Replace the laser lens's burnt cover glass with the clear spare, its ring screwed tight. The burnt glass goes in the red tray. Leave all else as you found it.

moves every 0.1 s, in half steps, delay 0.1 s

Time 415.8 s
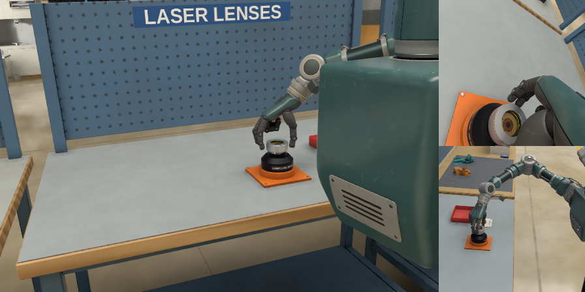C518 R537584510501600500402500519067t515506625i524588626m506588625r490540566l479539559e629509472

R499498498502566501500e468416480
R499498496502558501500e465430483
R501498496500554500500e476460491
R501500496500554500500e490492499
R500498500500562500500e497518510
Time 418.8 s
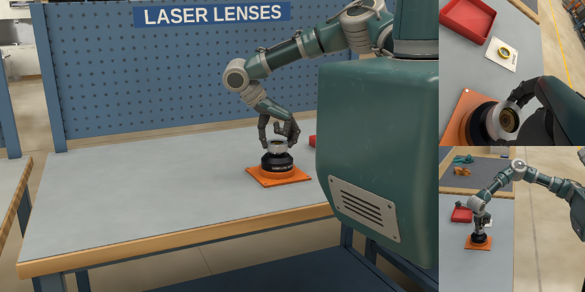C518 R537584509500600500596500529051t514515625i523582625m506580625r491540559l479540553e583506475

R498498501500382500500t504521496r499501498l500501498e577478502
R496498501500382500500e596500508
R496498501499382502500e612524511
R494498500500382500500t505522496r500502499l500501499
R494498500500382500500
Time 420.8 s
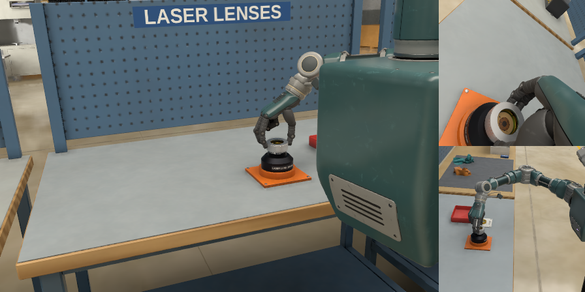C518 R537583511500600501401500485051t516512624i523579625m505578625r490543556l478541551e629529475

R496496493t502524496i500491499
hold
R499500496500500500500
R499498496t500524496
R502496501
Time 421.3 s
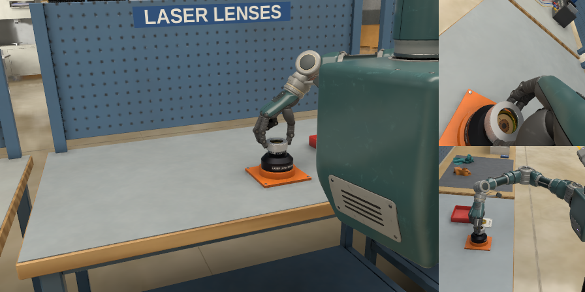C518 R537583510500600500402500481051t517513624i523580625m506578625r490543556l478541551e628530475

R503490503501502498500
R501472502501512498500
R492458498500522500500
R470458489502526501500
R442472478502528501500e475474507
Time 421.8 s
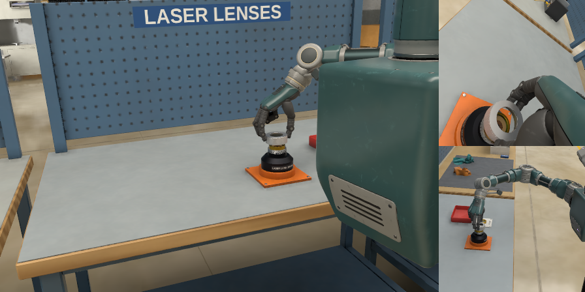C518 R535576510500600500400500493051t516514624i524581625m506578625r490543556l478541551e629526475

R415488470502526499500e450470514
R402502466500526500500
R398516465500526500500
R404528465500528500500
R421552470502528501500e432494511
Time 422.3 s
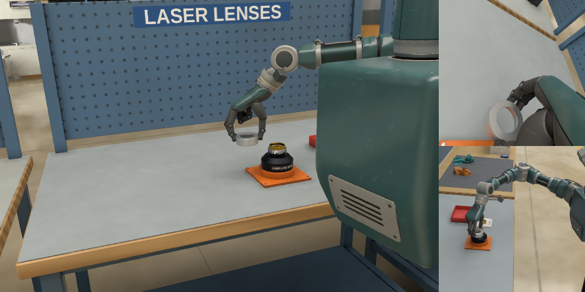C518 R511578503501600500401501517051t516514624i524581625m506578625r490543556l478541551e613521479

R444574477502528501500e443504508
R471590487501526502500t500523496i499489499e465520506
R490588493501526502500e475526505
R501570496500522500500
R501546496500514500500
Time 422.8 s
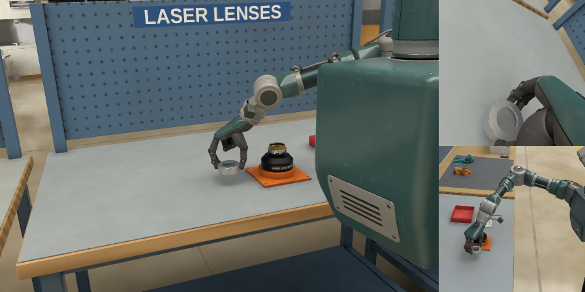C518 R504598501501600500408501538051t515514624i524581626m506578625r490543556l478541551e604524480

R499530498502508501500
R501522498t501516498i499492499m500493499
R501512496500500500500t500505500i500498500m500498500
Rt500499500i500501500m500501500
R499498498t500499500i500501500m500501500
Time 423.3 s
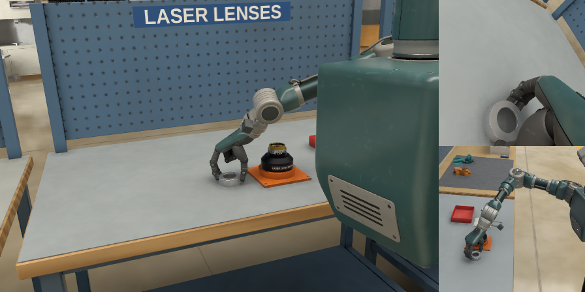C518 R504603501500600500409500541053t515512625i524582626m506579625r490543556l478541551e603527481

Rt500499500i500502500m500502500
Rt500498500i500503500m500502500
Rt500494500i500506500m500506500r500499502l500499501
Rm500506500r500498504l500499503
Ri500502500l501497504
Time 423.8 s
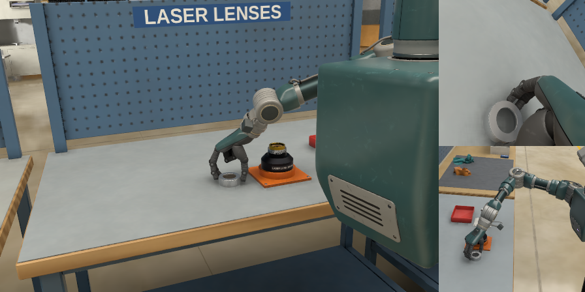C518 R504603501500600500409500541064t515507625i524588626m506585625r490542558l478541552e603527481

Rt500499500r500499506l501499505
Rm501501500
Rr500500504l500500503
hold
Rr500500502l500500502
hold
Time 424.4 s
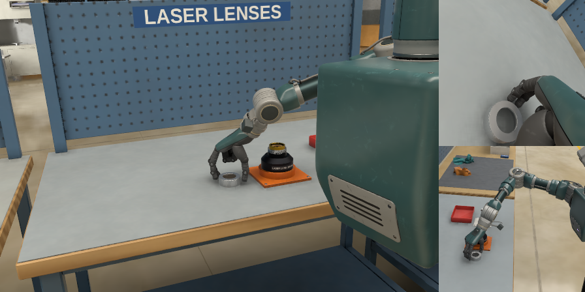C518 R504603501500600500409500541067t515506625i524588626m507587625r490541565l478539558e603527481

R501494498500504500500t500498500i500502500m500503500
R501470498500514500500r500499501
R499440498502526501500
R497410497502532501500e502452494
R502398499500534500500e505440491
R520396504500534500500
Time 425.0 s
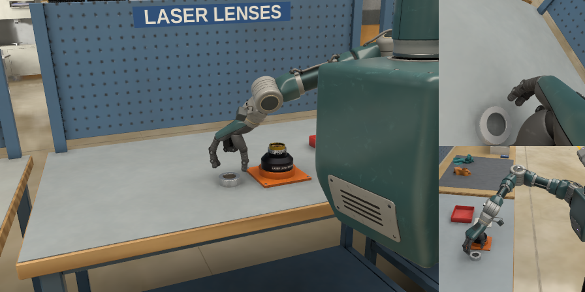C518 R504590501500600500418500557071t514504625i524589626m507590625r490540566l478539559e604518480

R545408511501534498500t501503500i500498500m500497500
R576436519501532498500t501504500i500496500m500495500
R597464525500532500500t500504500
R608488529500532500500t500504500i500496500m500495500e583498481
R602498529500532500500t500504500i500496500m500496500e575500479
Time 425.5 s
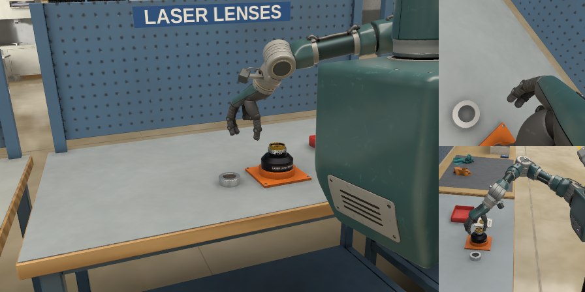C518 R521573505500600500437500578063t515508625i524586626m507585625r490540566l478539559e620512476

R582502520501532498500i499498500m500498500
R557502513501530498500t500511499i499495500m500495499r500501498l501500499
R527500506501520498500t500502500i500499500m500498500r500501500l500500501
R508500500t500508499i500495499m500495499r500500499l500500499
Rt500495500i500501500m500502500r500500501l500500501
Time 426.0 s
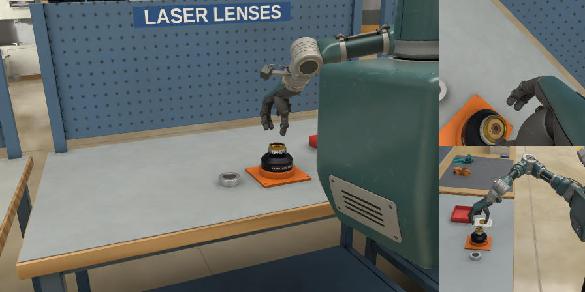C518 R537573509500600500457500590050t515516624i524581626m507580625r490541565l479539559e628512473

Rt500496500
R501502498
R501518498
R502536499
R502544499
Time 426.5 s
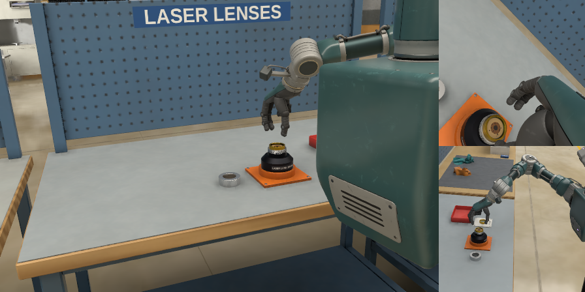C518 R537576510501600500457500590054t515512624i523582626m507582625r490541566l479539560e628514473

R501540498t500504500i500497500m500497500
R501532496t500510500i500491500m500491500
R499524496t500512500i500488500m500488500
Rt500507500i500492500m500492500
R499504498i500499500m499500500r500500499l500500499
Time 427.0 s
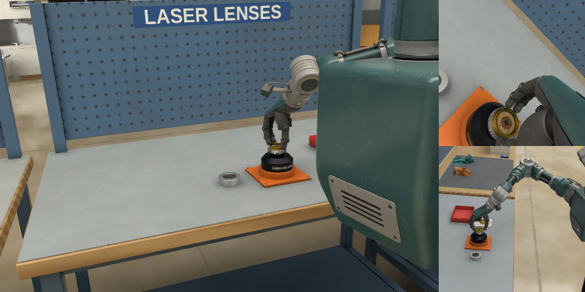C518 R537584510500600500457500590039t515520624i524573626m507573625r490541566l479539560e628517474

Rt501508498i500498499m500499499r500500497l500500498
Rt501511498i500497499m500498499l501500497
Rr500500497
Rt501511498i499493499m500495499r500500497l501501497
hold
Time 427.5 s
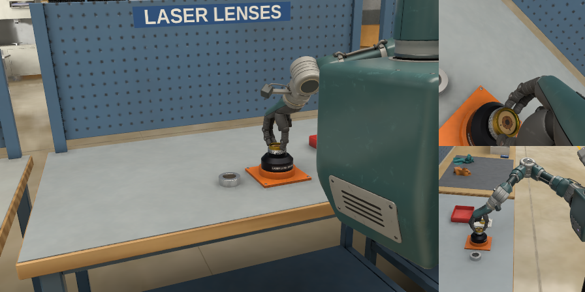C518 R537584510500600500457500590038t515521624i524573626m506574624r491541561l479540555e628517474

R499498498r500500497l500500498
R499494498r499500497l500500498
R499488498e505490497
R502478499r500501497l500501498e506486495
R507462504500504500500
R520456517500508500500
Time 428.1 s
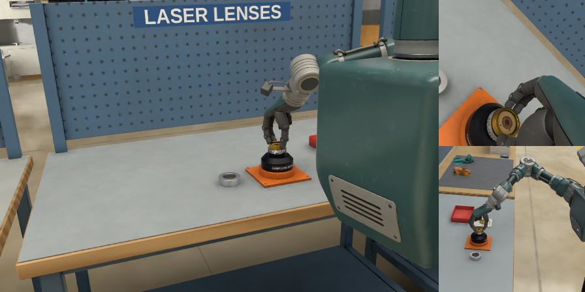C518 R537581510500600500457500590038t515521624i524573626m506573625r490541558l479540552e628515473

R546470541500510500500r499501499l500501499
R569492563500510500500
R580506574500512500500e545514482
R582508575500510500500e539510482
R580506572502510501500
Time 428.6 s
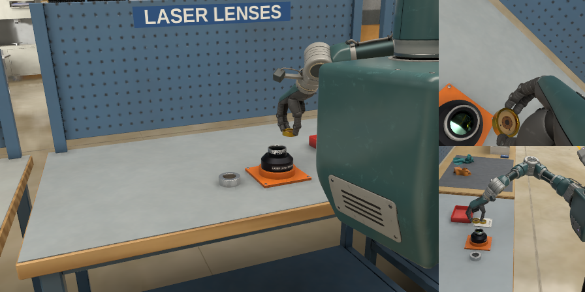C518 R552578524500600500465500594038t515521624i524573626m506573625r490542556l478542551e638517469

R581506572502510501500
R580508574500510500500
R578508574501510498500
R580508574501510498500r500501499e509512497
R579508572502510501500e504506499
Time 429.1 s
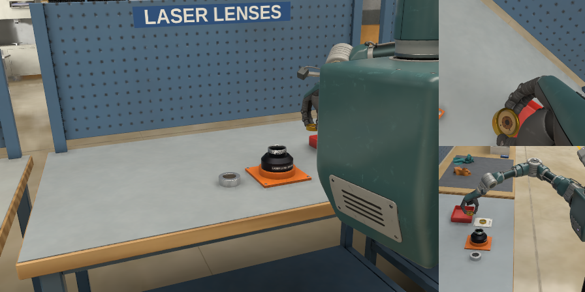C518 R573580543500600500473500596038t515521624i524573626m506573625r490542556l478542551e643521467

R580510572502512501500
R579514572500512500500
R577522571501510498500
R568530565502510499500
R548536542502510501500
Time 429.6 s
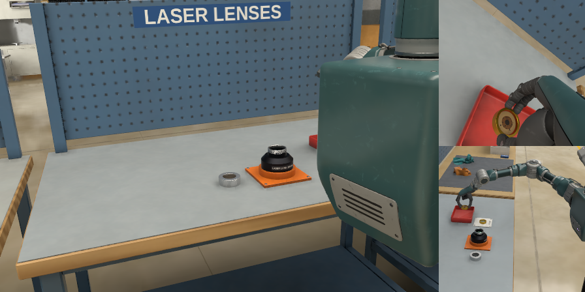C518 R594584562500600499482501598038t515521624i524573626m506573625r490543556l478542551e641524469

R527534521502510501500
R508520507
hold
hold
R499498496
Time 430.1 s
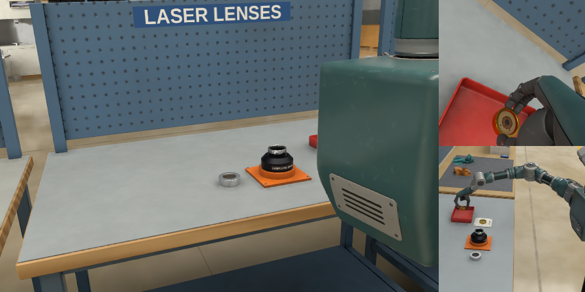C518 R599590567500600500488500599038t515521624i524573626m506573625r490543556l478542551e640526470

R500502494
R504520487e502502499
R506538481
R505548483
R501546490
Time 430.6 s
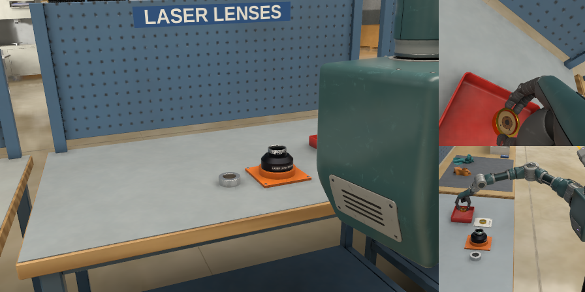C518 R600595565500600500488500599038t515521624i524573626m506573625r490543556l478542551e641527469

R501536496
R499524498t501508499i499496499m500497500
R499510496500500500500t500502500i500499500m500499500
Rt500499500i500501500m500501500
Rt500499500i500501500
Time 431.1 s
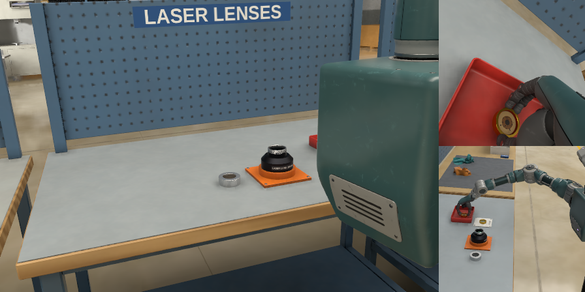C518 R600603564500600500488500599039t515520624i524574626m506574625r490543556l478542551e640530470

Rt500498500i500502500m500502500
Rt500498500i500503500m500503500
Rt500498500
Rt500498500i500502500m500501500r500498502l500499501
Rr500498506l500499503
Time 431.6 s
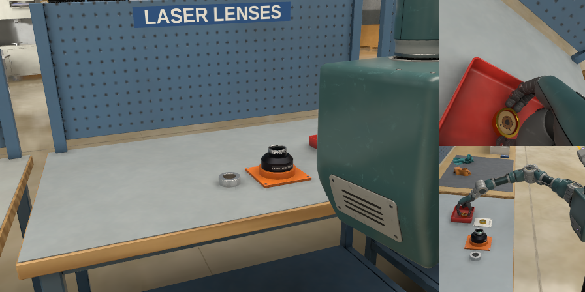C518 R600603564500600500488500599045t515517624i524577626m506577625r490542556l478541551e640530470

Rr500500505l500499503
R499498498r500500503l501499506
Rm500501500r500500502
Rr500500502l501499504
R499492496500498500500r500500502
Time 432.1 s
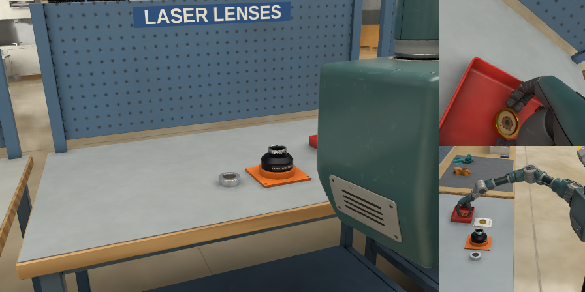C518 R600603564500600500488500599046t515517624i524578626m506578625r490541562l479540558e640530470

R499466496500492500500r500500502
R497440489500486500500t500496500i500503500m500503500r500500502l500500501
R491428462500482500500t500495500i500504500m500504500r500500502
R483436430500482500500e550478465
R477462403500482500500r500499501
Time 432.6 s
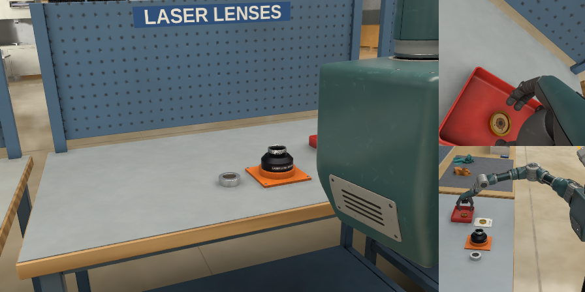C518 R598590558500600500476500597054t514512624i524581626m507581625r490541565l478539560e648526465

R473492389500482500500
R473510383498482499500
R473510389498482499500
R477508410500480500500
R484506435500482500500
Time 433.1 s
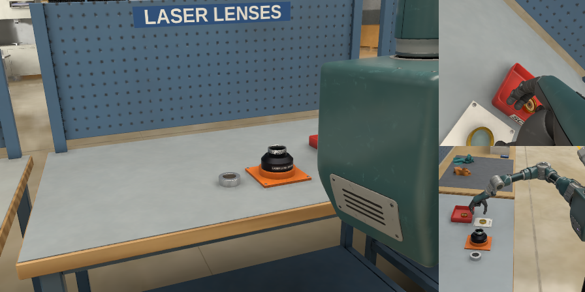C518 R592591531500600501461500592055t514512624i524582626m507582625r490540566l478539560e661529453

R492504464
hold
hold
hold
R506508500
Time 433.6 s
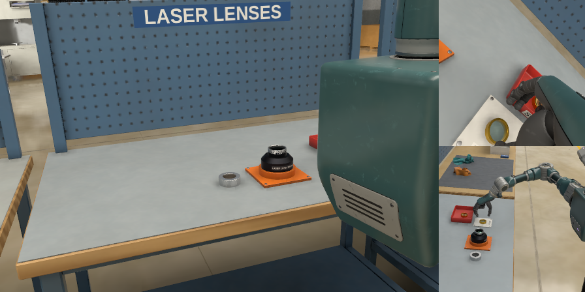C518 R591591527500600500457500590055t514512624i524582626m507582625r490540566l478539560e662529452

R512520502499498502500
R515530500
R509532498
R502530499
R499530498t501503500i500497500m500498500
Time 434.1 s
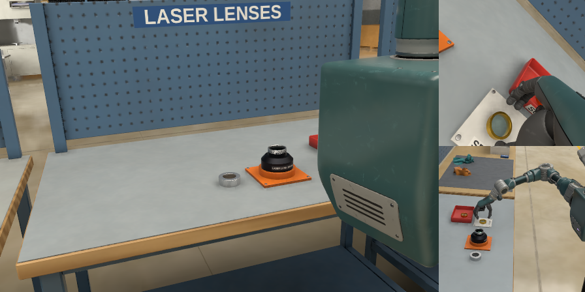C518 R593598528499600500456500590055t514512624i524582626m507582625r490540566l478539560e663531451

R499526498t501509500i500492500m500492500
R499522496t500512500i500488500m500488500
R499512498t500511500i500489500m500488500
Rt500502500i500499500m499500500
Rt501507499i499499499m500500499r500500498l500500498
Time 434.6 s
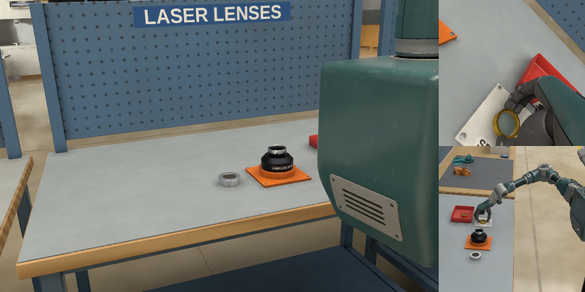C518 R593602528499600500456500590039t515518625i524572626m506573626r490540566l478539560e662531452

Rt501512498i499498499m500499499r500500497l501500497
Rt501510498i499496499m500497499r500500497
Rt501511498i500492499m500494499r500500497l501501497
R499496496m500493499r500500497
R495474494l500500498
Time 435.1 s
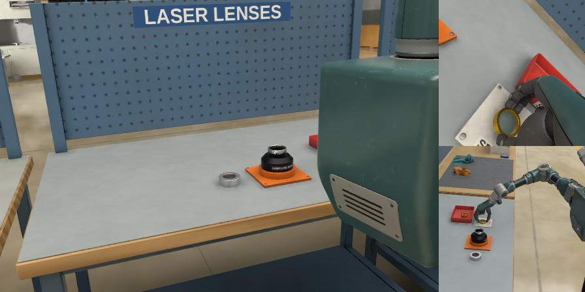C518 R593603528500600500456500590038t515521624i524573626m506573625r490540561l479540555e662531452

R487446494501500498500r500500497l500500498
R474416490
R460402486t501512498r500501497l500501498e492478506
R442406478e483468516
R423424472e468468530
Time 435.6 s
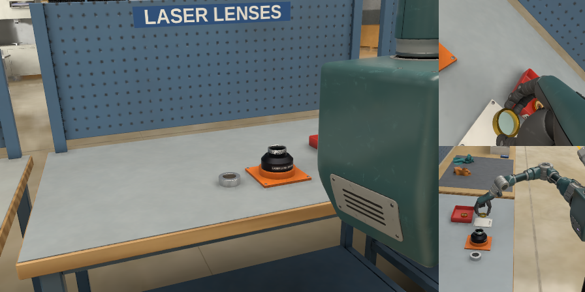C518 R585584526500600500456500590038t515520624i524573626m506573625r490541558l478541553e661527453

R406450465r500501499l500501498
R396470462
R393482461
R393486461r499501499e432470546
R393488461e426468544
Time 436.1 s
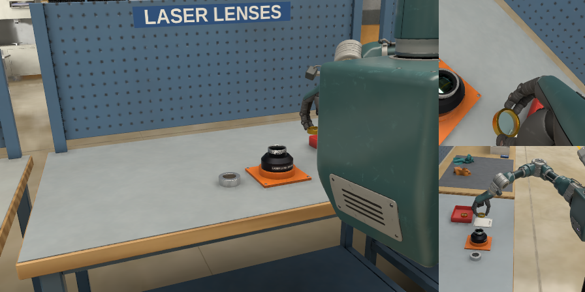C518 R560576517500600500456501590038t515520624i524573626m506573625r490542556l478542551e647520464

R395490462e418470542
R402500464
R419512469
R450526479
R476532489
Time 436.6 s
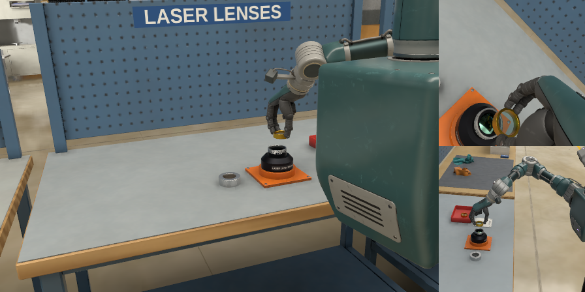C518 R538577510501600500456501590038t515520624i524573626m506573625r489542556l478542551e629516473

R494524494
hold
hold
hold
R499504498
R499510498
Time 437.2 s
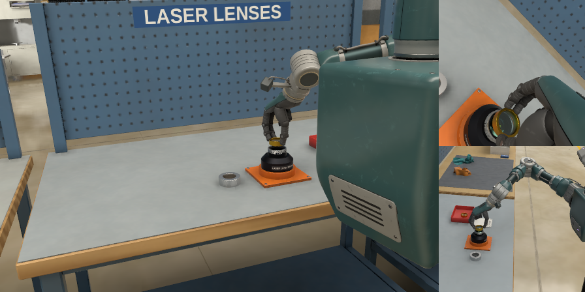C518 R537581510500600500456501590038t515520624i524573626m506573625r489542556l478542551e628517474

R499512496
R499510496
R499508496
R499506498
R499504498
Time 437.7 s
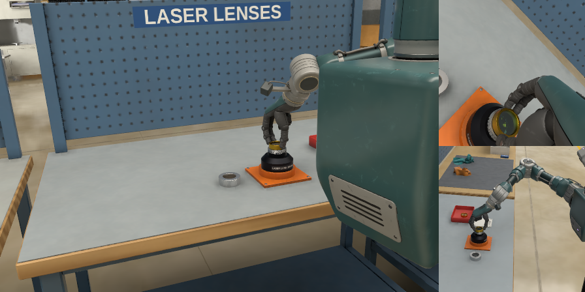C518 R537583510501600500456501590038t515520624i524573626m506573625r489542556l478542551e628518474

R499504498
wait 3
Rt501506499i499497499m500497499
Rt500501500i500500501m500500501
Rt500499500i500501500m500501500
Rt500499500i500502500m500502500
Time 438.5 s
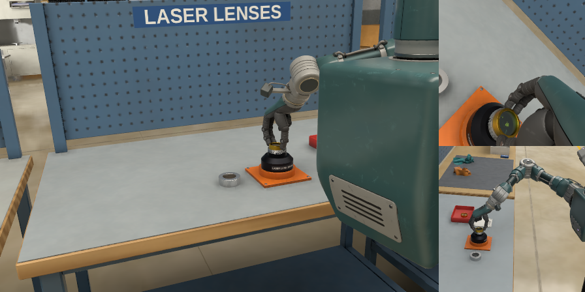C518 R537584510500600500456500590040t514519624i524573626m506574626r489542556l478542551e628519474

Rt500498500i500502500m500503500
Rt500498500i500503500m500504500
Rt500496500i500504500m500506501
Rt500498500m500503500r500499502l500499501
Rr501497503l501497503
Rt501500500r500499506l501498505
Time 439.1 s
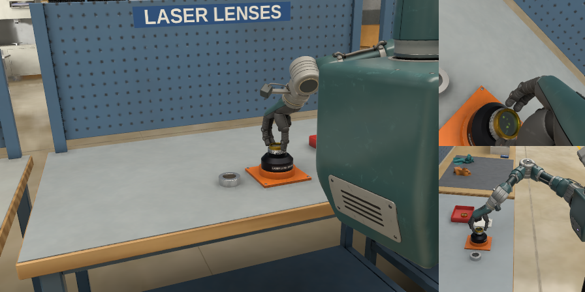C518 R537584510501600500456501590049t514515624i524578626m506579626r490541557l478541551e628519474

Rr500500504
Rr500500503l500500502
Rr500500502l500500503
Rr500500502
Rr500500502l500500503
R499484498500492500500t500495500i500505500m500505500r500500502e507490496
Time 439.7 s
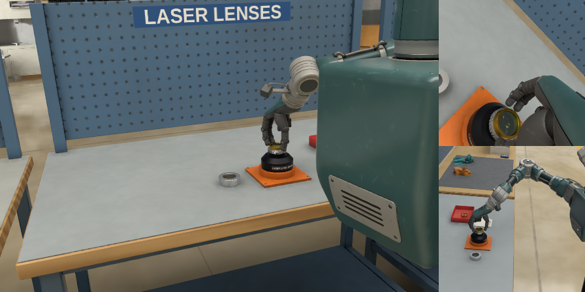C518 R537584510501600500456501590049t515515624i524578626m506579625r490540563l478539558e628519474

R495458496499478502500t500489500i500511500m500511500r500500502l501500501e516480490
R468448488501466502500l501500501
R428468474502462501500r500500501
R396492464501460498500
R384508461498460499500
